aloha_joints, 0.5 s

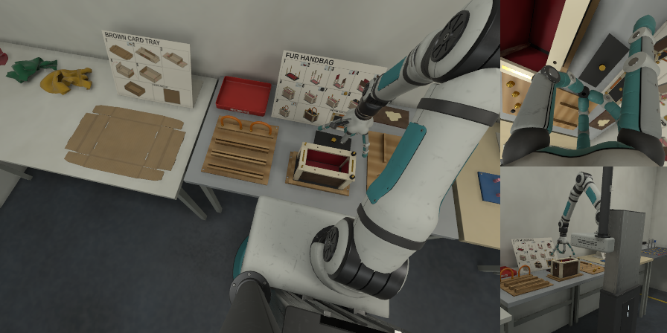R joints 7 38 113 -1 29 18, 540 -59 155, 1 -1 -100, 91 -41 1, 13, tips 0 -14 133, 100 -33 140, 9 12 132, -9 12 132, -95 -31 142. Torso joints 874. Base. Camera 0 200 938, 38 9 -92, 24 -97 0
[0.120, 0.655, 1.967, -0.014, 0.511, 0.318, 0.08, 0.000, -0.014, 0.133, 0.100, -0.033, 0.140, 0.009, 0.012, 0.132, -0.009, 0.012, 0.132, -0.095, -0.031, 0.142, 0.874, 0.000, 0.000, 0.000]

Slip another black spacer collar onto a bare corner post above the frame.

[-0.146, 0.523, 2.132, -0.005, 0.485, 0.490, 0.00, 0.000, -0.011, 0.131, 0.102, -0.033, 0.138, 0.007, 0.010, 0.131, -0.007, 0.009, 0.131, -0.094, -0.031, 0.143, 0.874, 0.000, 0.000, 0.000]
